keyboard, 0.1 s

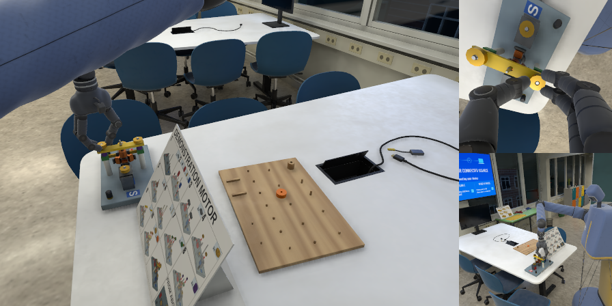R -401 500 809, -1 100 0, -77 0 -64, 17, tips 0 -20 176, 15 19 177, -15 20 177. Base. Camera 650, 0 56 83, 100 1 0

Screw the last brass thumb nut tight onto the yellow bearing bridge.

> e10 x15
